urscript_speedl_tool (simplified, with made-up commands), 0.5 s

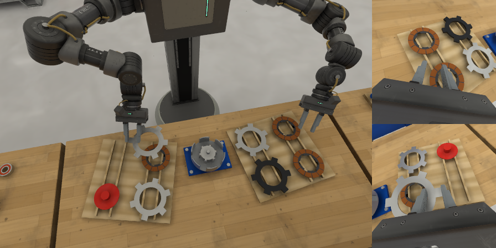R -223 720 337, -7 73 -68, -100 -4 6, 34. L 467 745 391, -24 72 -65, -93 1 36, 36. Base. Camera 833, -2 87 49, 100 2 0

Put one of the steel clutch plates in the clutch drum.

right: speedl(in_tool([-0.002, -0.210, -0.038, 0.20, 0.02, -0.29]), a=5)
right: rq_move(255)
left: speedl(in_tool([0.000, 0.000, 0.000, 0.00, 0.00, 0.00]), a=5)
left: rq_move(172)
set_base([0.000, 0.000, 0.000])
